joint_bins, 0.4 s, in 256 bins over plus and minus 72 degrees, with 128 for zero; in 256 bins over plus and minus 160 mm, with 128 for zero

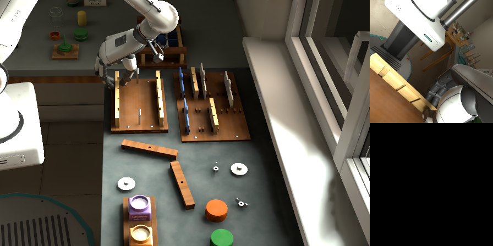R joints -16 31 105 -2 92 161, 443 200 47, 3 21 -98, -98 17 1, 16, tips 22 48 176, 34 85 178, 9 85 178, -14 61 80, -32 60 72. Torso joints 454. Base. Camera 194 -1233 1131, 24 72 -65, 96 -28 5

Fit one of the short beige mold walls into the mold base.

128 127 128 128 129 128 38 128 128 128 128 128 128 128 128 128 127 126 134 129 127 134 128 128 128 128
